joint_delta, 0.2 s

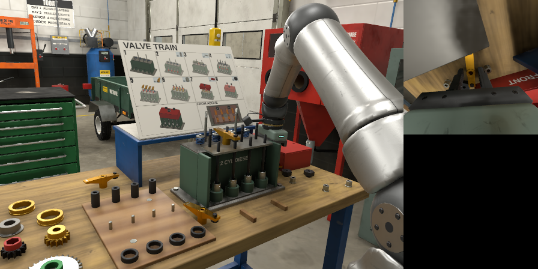R joints 23 51 -15 73 13 58 -113, 580 -335 31, 0 0 -100, 95 -30 0, 34. Torso joints 460. Base. Camera -55 367 366, 80 -54 -26, -55 -83 4

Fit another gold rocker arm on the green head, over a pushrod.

R502507502502501490499500 B500500500
